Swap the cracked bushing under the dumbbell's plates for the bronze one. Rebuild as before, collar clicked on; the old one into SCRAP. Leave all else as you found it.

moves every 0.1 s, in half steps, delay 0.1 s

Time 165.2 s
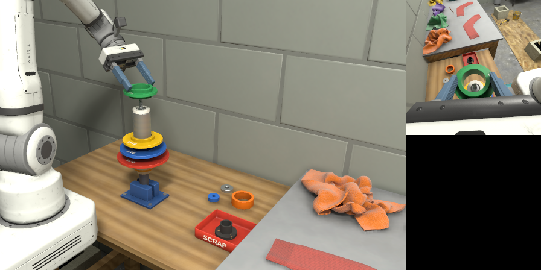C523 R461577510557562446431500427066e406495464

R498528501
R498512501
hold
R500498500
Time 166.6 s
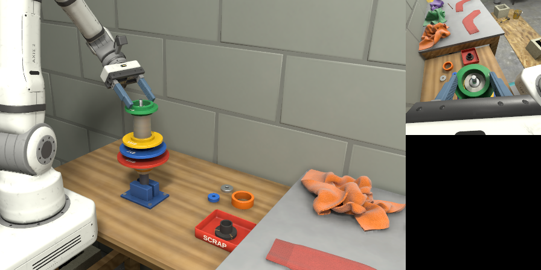C523 R461588511557561446431500427066e408496470

hold
R500510500
R500524500
R500548500
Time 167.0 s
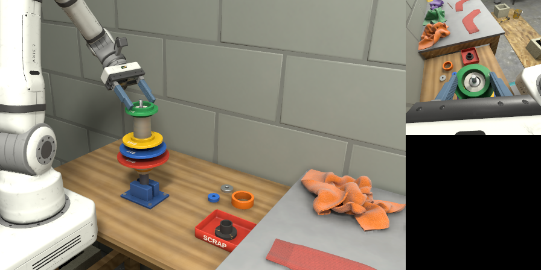C523 R461591511557562446431500428066e409496472

R500560500
R500558500
R500544500
R500530500
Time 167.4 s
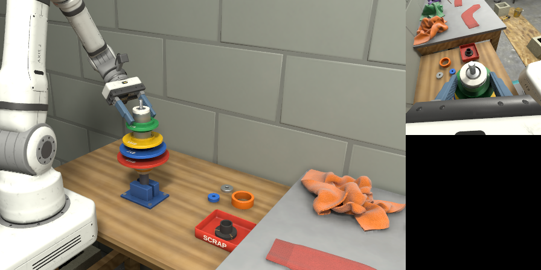C523 R461601511557561446431500428066e410498478

R500522500
R500512500
R500506500500500500524
R500502500
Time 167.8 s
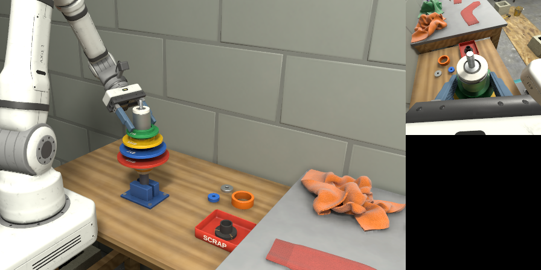C523 R461605511557561446431500428066e412499482

R500502500
R500502500
hold
hold
